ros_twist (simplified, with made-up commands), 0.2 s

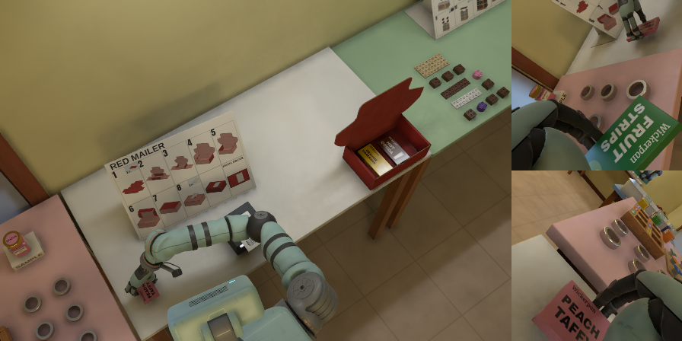R 458 92 821, 1 0 -100, 0 100 0, 47, tips 13 9 105, 17 68 105, 3 68 105. L 335 457 931, 1 0 -100, -84 55 -1, 45, tips 14 -8 105, 17 -66 105, 4 -66 105. Base. Camera -144 71 2404, 41 -27 -87, -56 -83 -1

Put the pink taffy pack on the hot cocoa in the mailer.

right_twist: {linear: {x: -0.005, y: 0.002, z: 0.119}, angular: {x: 0.00, y: 0.00, z: 0.00}}
right_gripper: {position: 0.032}
right_thumb: {thumb_x: 0.000, thumb_y: 0.000, thumb_z: 0.000}
right_index: {index_x: 0.000, index_y: 0.000, index_z: 0.000}
right_middle: {middle_x: 0.000, middle_y: 0.000, middle_z: 0.000}
left_twist: {linear: {x: -0.001, y: 0.004, z: 0.116}, angular: {x: 0.00, y: 0.00, z: 0.00}}
left_gripper: {position: 0.030}
left_thumb: {thumb_x: 0.000, thumb_y: 0.000, thumb_z: 0.000}
left_index: {index_x: 0.000, index_y: 0.000, index_z: 0.000}
left_middle: {middle_x: 0.000, middle_y: 0.000, middle_z: 0.000}
cmd_vel: {linear: {x: 0.000, y: 0.000}, angular: {z: 0.00}}
